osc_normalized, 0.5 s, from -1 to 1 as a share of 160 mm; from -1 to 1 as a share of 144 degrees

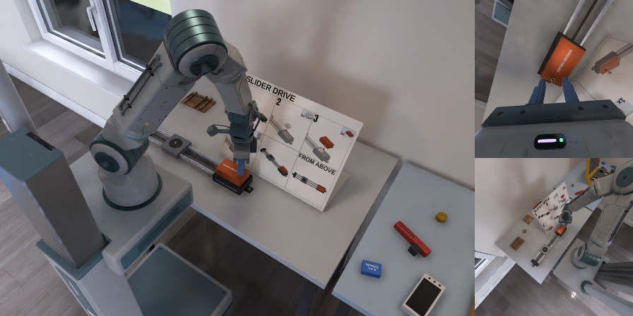R 337 -182 92, 0 0 -100, 83 56 0, 34. Base. Camera -325 -625 960, 57 39 -72, 57 -82 0

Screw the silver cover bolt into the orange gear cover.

[0.000, -0.008, 0.004, 0.000, 0.000, 0.008, 0.39, 0.000, 0.000, 0.000]
